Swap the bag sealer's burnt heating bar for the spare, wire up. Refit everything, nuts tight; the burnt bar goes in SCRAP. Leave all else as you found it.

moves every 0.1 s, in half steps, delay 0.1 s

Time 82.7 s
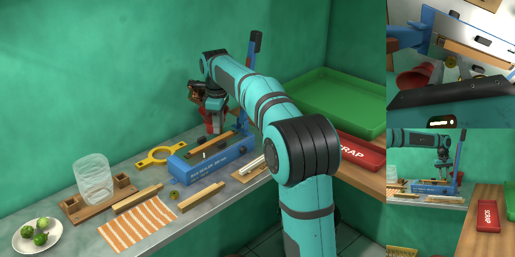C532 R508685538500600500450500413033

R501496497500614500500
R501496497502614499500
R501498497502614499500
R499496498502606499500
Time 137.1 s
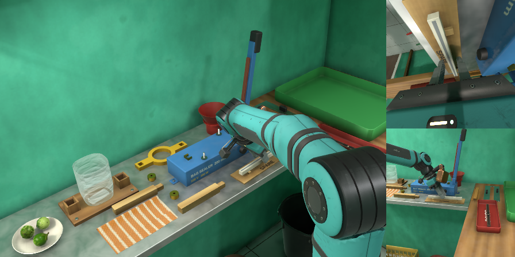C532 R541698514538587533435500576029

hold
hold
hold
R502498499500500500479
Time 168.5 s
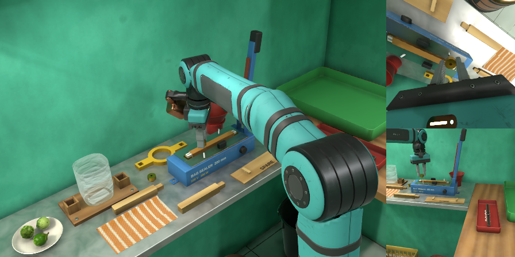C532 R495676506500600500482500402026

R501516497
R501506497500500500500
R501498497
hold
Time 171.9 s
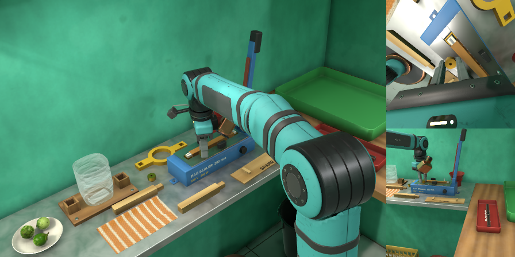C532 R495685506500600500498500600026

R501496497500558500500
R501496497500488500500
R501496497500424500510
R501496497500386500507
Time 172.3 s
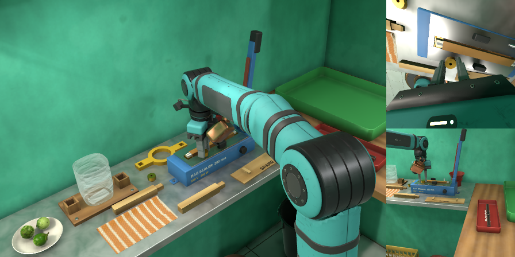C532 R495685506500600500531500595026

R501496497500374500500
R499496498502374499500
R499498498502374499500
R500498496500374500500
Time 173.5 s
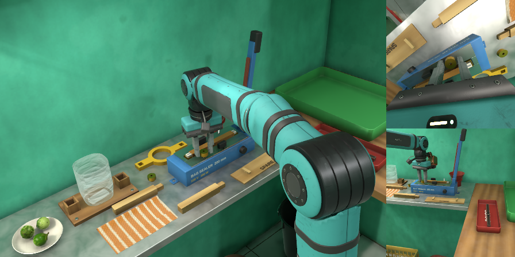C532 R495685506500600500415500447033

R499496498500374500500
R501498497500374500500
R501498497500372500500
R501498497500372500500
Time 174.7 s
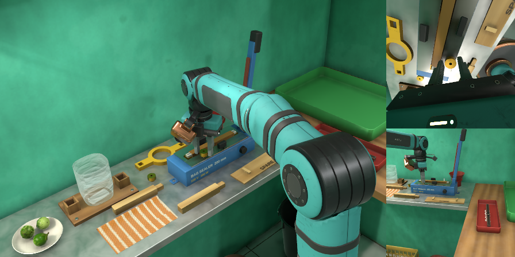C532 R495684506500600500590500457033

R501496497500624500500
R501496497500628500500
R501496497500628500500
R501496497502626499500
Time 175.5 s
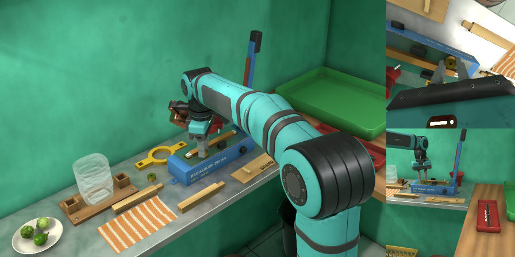C532 R495685506500600500453500412026

R501496497502626499500
R501496497500628500500
R501496497500626500500
R501496497500626500500
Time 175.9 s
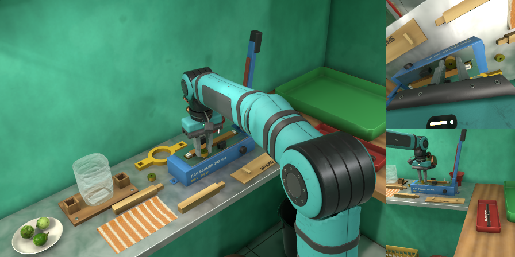C532 R495685506500600500406500465026

R501496497500626500500
R501496497500628500500
R501496497500626500500
R501496497500626500500
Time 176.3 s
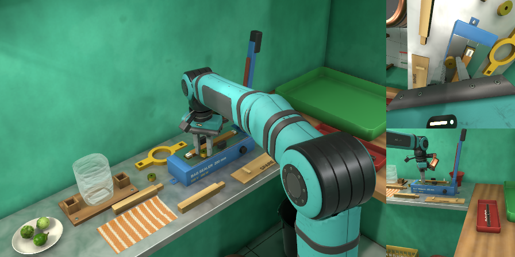C532 R495685506500600500411500545026

R501496497500626500500
R499496498500626500500
R499496498500626500500
R499496498500626500500
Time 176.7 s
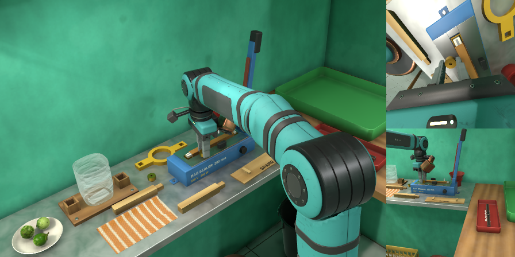C532 R495685506500600500482500598026

R499496498500620500500
R499496498500582500500
hold
hold
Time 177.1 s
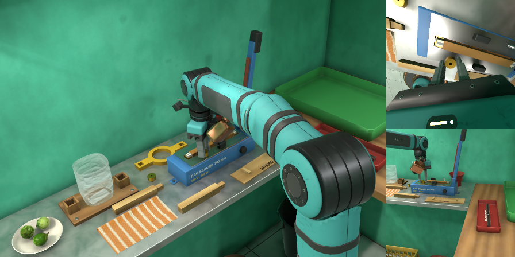C532 R495685506500600500543500590026

hold
R499496498500454500510
R499496498500408500507
R499496498500378500500
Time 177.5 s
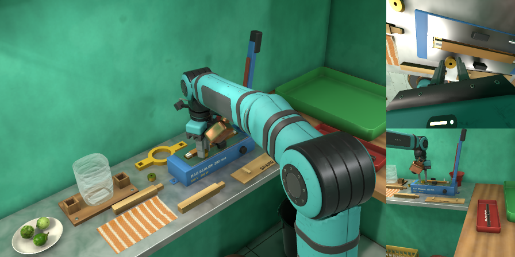C532 R495685506500600500532500595035

R501496497500374500500
R501496497500374500500
R501496497500374500500
R501498497500372500500
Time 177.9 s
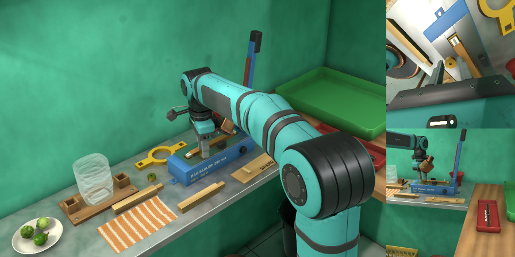C532 R495684506500600500463500593033

R501498497500372500500
R500498496500374500500
R500496496501374502500
R501496497501374502500
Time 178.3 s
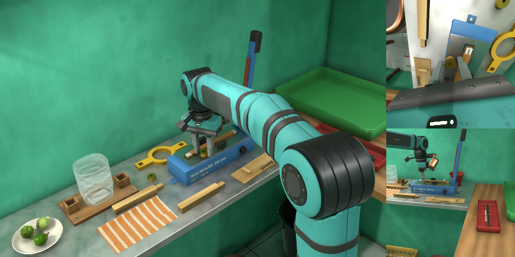C532 R495685506501600500403501525033

R501496497500374500500
R501498497500374500500
R501498497500374500500
R501498497500374500500
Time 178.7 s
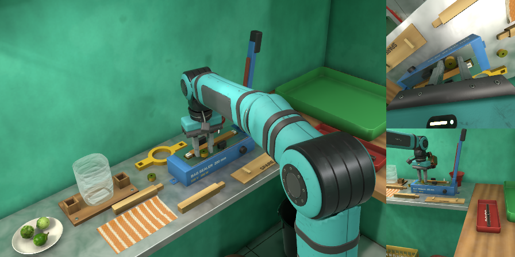C532 R495684506500600500416500446033

R501496497500374500500
R499498498500374500500
R501496497501374502500
R501498497500374500500
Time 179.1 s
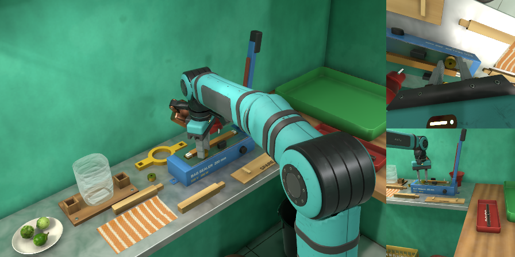C532 R495684506501600500472500404033

R501496497500374500500
R499498498500374500500
R499498498498374501500
R501498497498374501500
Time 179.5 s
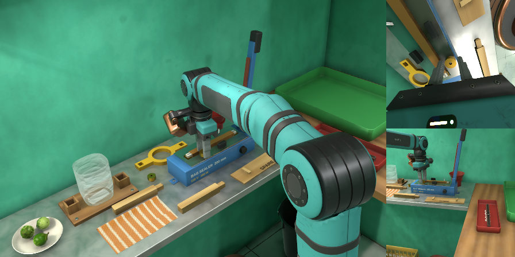C532 R495684506500600501560500420033

R501498497500388500500
R501496497500464500500
R501496497500552500487
R501496497500610500500
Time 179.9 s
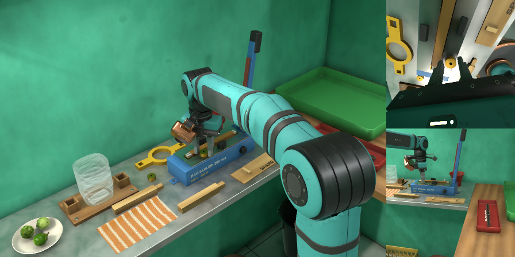C532 R495684506500600500590500457032

R501498497500628500500
R501498497500630500500
R501498497500628500494
R501498497500628500500
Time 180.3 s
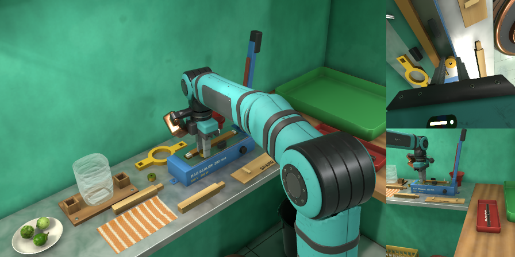C532 R495684506500600500531500405026

R501498497500628500500
R501498497500628500500
R501498497499628498500
R501498497499628498500
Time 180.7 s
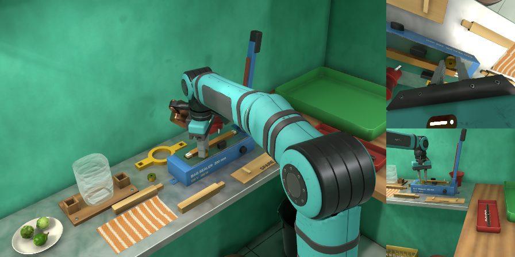C532 R495684506499600500451500413026

R501498497500628500500
R501496497502628499500
R501496497502628499500
R501496497499628498500
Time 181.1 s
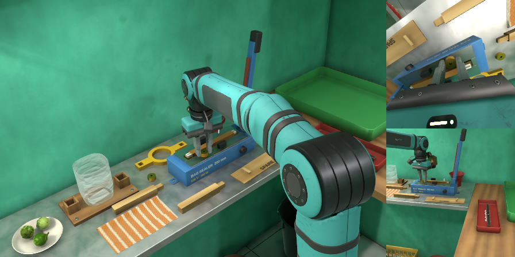C532 R495685506500600500402500478026

R501496497500628500500
R501496497500628500500
R501496497500628500500
R501496497500628500500
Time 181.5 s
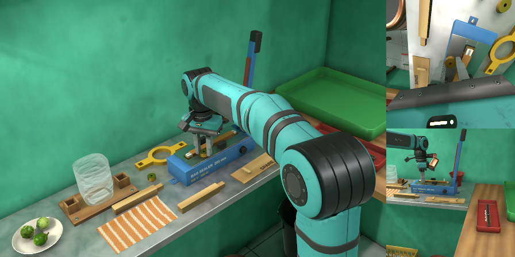C532 R495685506500600500413500549026

R501496497500628500500
R501496497500630500500
R499496498500630500500
R499496498500628500500
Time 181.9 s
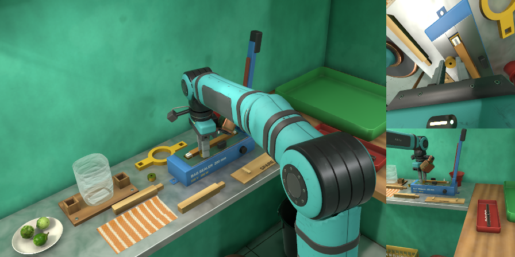C532 R495685506500600500488500599026

R499496498500612500500
R499496498500536500500
R501496497500450500510
R501496497500392500507
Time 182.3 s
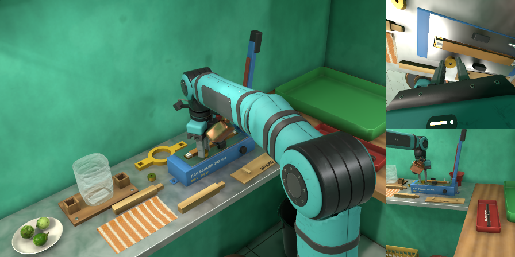C532 R495685506500600500537500593026

R501496497500374500500
R499498498500372500500
R499498498500374500500
R501498497500374500500
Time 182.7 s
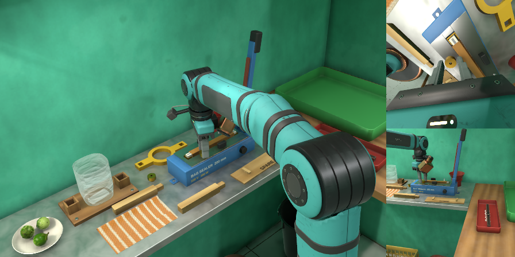C532 R495685506500600500459500591033

R500496496500374500500
R500496496500374500500
R501496497500374500500
R501498497501374502500
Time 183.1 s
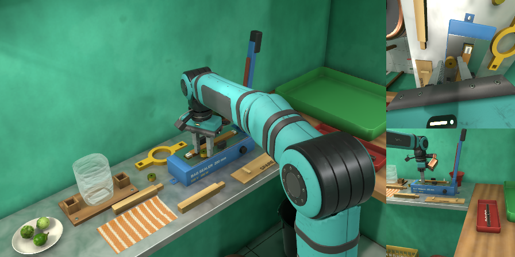C532 R495684506500600500409500542033

R501498497501374502500
R501498497501374502500
R501496497500374500500
R501496497500374500500
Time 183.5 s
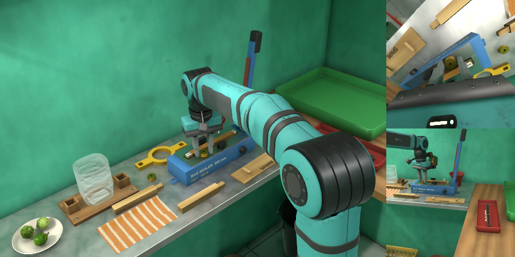C532 R495685506500600500412500453033

R499496498500374500500
R499498498500374500500
R501498497500372500500
R501498497501372502500
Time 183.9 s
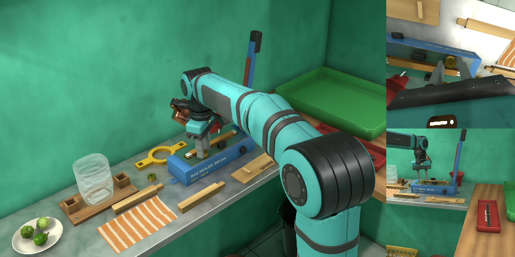C532 R495684506500600500465500406033

R501496497501374502500
R501496497500374500500
R501498497500374500500
R501498497500374500500
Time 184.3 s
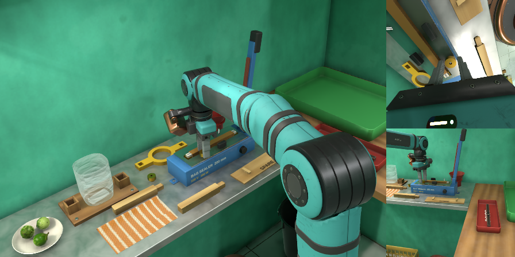C532 R495684506500600500545500411033

R501498497500382500500
R501496497499420498500
R499498498499462498500
R499498498
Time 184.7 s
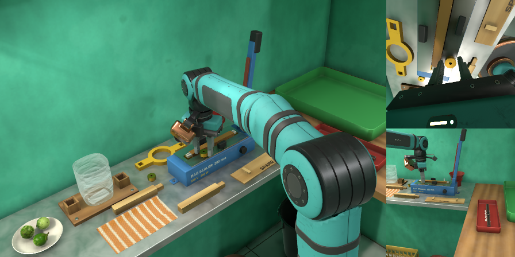C532 R495684506500600500593500464033

hold
hold
R501496497501546502487
R501496497501592502500
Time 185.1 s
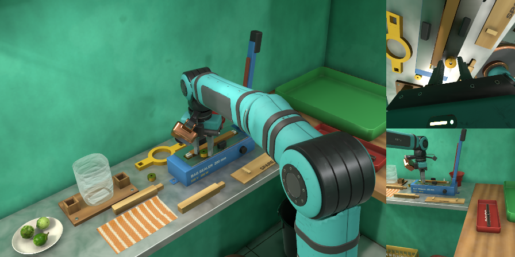C532 R495685506500600500594500466033

R501496497500622500500
R501496497500626500500
R501496497500626500500
R501496497500626500500
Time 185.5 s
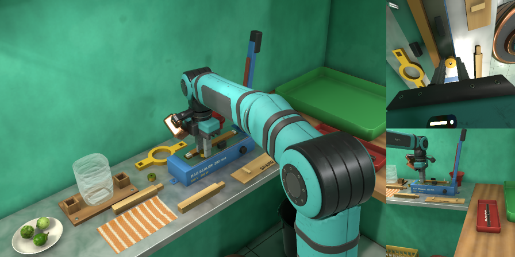C532 R495685506500600500554500416026

R501496497500626500500
R501496497502628499500
R501496497502628499500
R501496497502626499500
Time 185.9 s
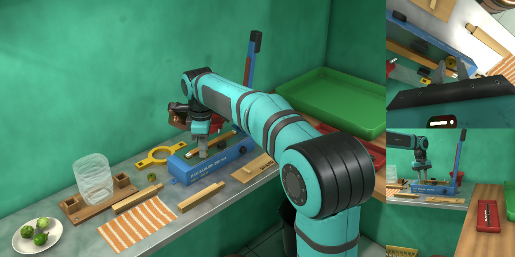C532 R495685506500600500465500406026

R501496497502626499500
R501496497500626500500
R501496497500626500500
R501496497500626500500
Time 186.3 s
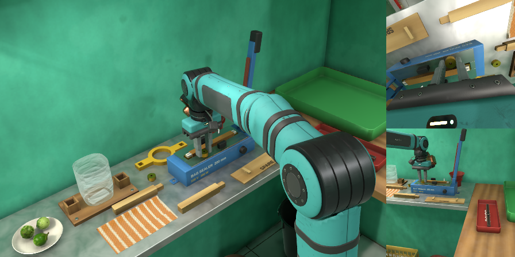C532 R495685506500600500408500462026

R501496497500626500500
R501496497500626500500
R501496497500626500500
R501496497499626498500
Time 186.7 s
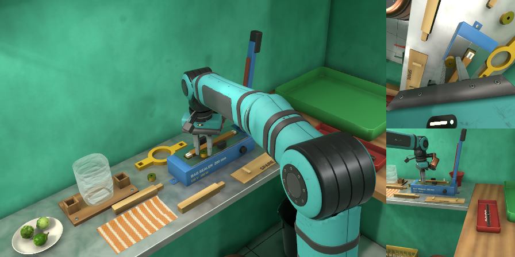C532 R495685506500600500409500542026

R501496497499628498500
R501496497500628500500
R499496498500626500500
R499496498500626500500
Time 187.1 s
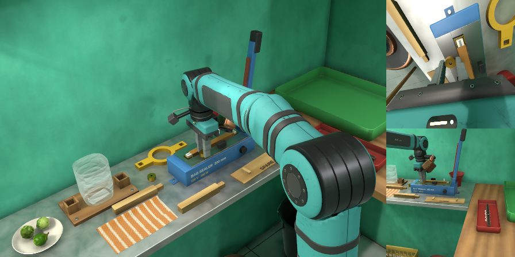C532 R495685506500600500460500591026

R499496498500626500500
R499496498500612500500
R499496498500534500500
R501496497500448500510
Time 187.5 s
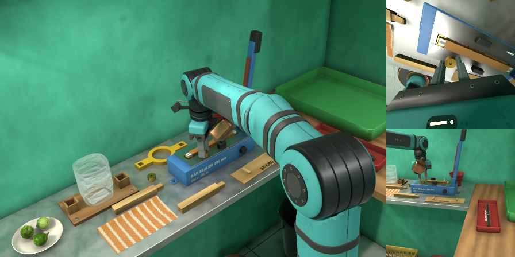C532 R495685506500600500542500591026

R501496497500390500507
R501496497500372500500
R499496498500370500500
R499496498500372500500
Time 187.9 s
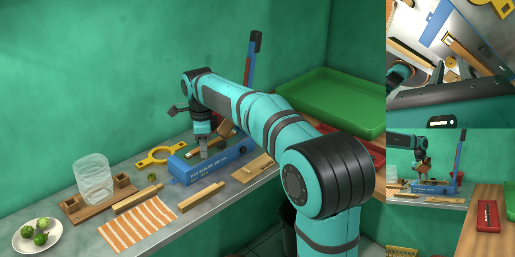C532 R495685506500600500478500597033

R501498497500372500500
R501498497500372500500
R501498497500372500500
R500496496501372502500
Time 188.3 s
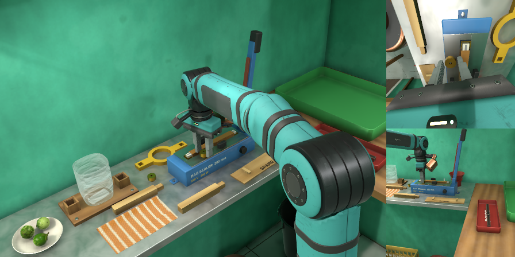C532 R495685506500600500418500558033

R500496496501372502500
R501496497501372502500
R499498498500372500500
R501498497500372500500
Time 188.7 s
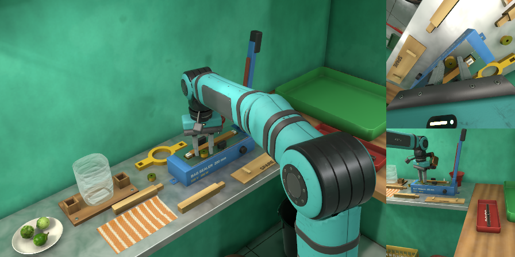C532 R495684506500600500405500468033

R501498497500372500500
R501496497500372500500
R501498497500372500500
R501498497501372502500
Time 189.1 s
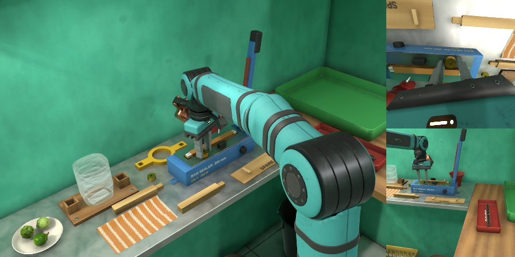C532 R495684506501600500460500408033

R501496497501372502500
R501496497500372500500
R499496498500372500500
R499498498500372500500
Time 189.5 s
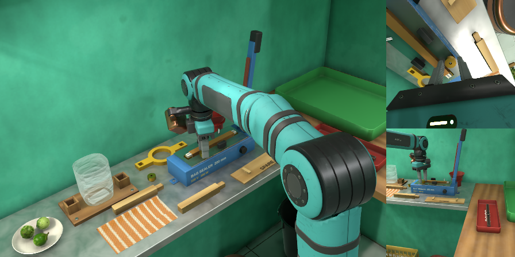C532 R495684506500600500531500405033

R501498497500372500500
R501498497500388500500
R501498497500464500500
R501498497500550500487
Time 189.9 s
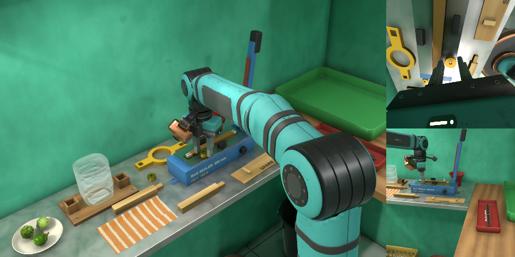C532 R495685506500600500593500462033

R501496497500608500500
R501496497500624500500
R501496497500628500500
R501496497500628500500
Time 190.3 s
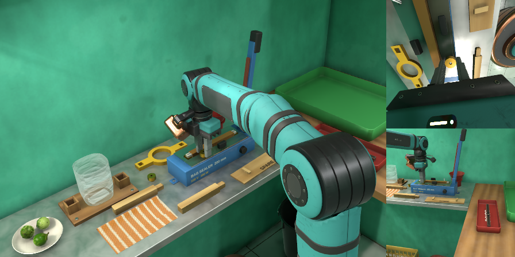C532 R495685506500600500560500420026

R501496497500628500500
R501496497500626500500
R501496497500626500500
R501496497500626500500
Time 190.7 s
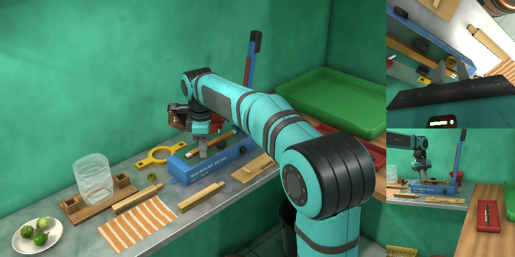C532 R495685506500600500481500402026

R501496497500626500500
R501496497500626500500
R501496497500626500500
R501496497500626500500
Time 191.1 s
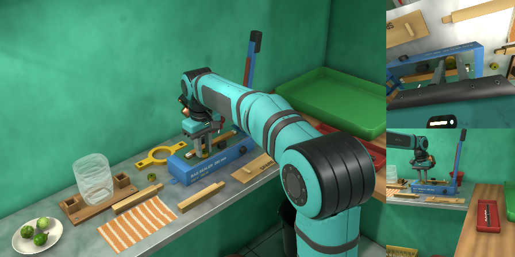C532 R495685506500600500410500456026

R501496497500626500500
R501496497500626500500
R501496497500626500500
R501496497500626500500
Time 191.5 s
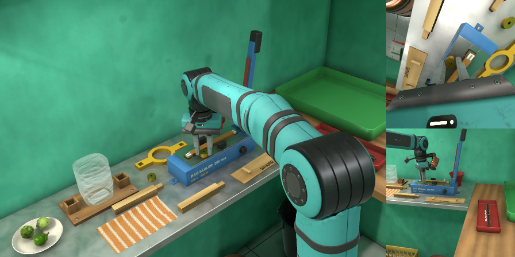C532 R495685506500600500406500535026

R501496497500628500500
R501496497500628500500
R499496498500626500500
R499496498500626500500
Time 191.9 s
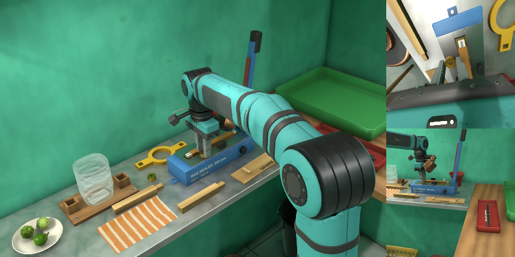C532 R495685506500600500453500588026

R499496498500626500500
R501496497500618500500
R501494497500580500500
R501494497500538500500
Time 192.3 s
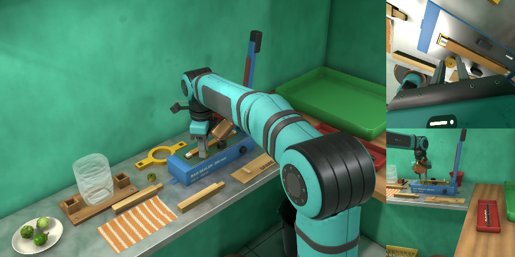C532 R495685506500600500539500592026

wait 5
R501492497
hold
hold
R501492497500454500510
